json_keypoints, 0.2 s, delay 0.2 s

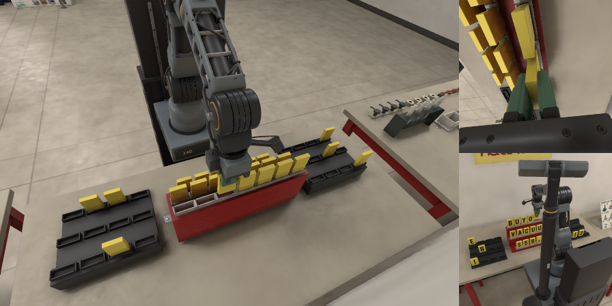R 472 -29 231, 1 -1 -100, 100 -4 1, 11. Base. Camera 730 -173 658, -57 32 -76, 42 91 6
{"arm": {"points": [471.8, -27.8, 351.5, 456.9, -28.0, 231.4, 488.0, -29.1, 231.6]}, "base": [0.0, 0.0, 0.000]}

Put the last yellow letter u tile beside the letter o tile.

{"arm": {"points": [471.4, -28.3, 334.1, 462.0, -28.7, 214.1, 482.1, -29.4, 214.2]}}
